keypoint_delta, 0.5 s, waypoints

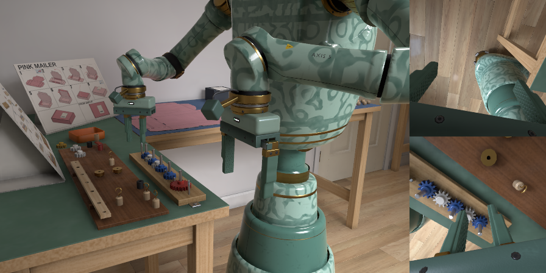R -198 307 1047, 0 100 0, -98 0 21, 30. L 75 249 608, -1 100 0, -47 0 88, 110. Base. Camera 403, 0 28 96, 100 -1 0

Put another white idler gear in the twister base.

R311510582500500498500501498
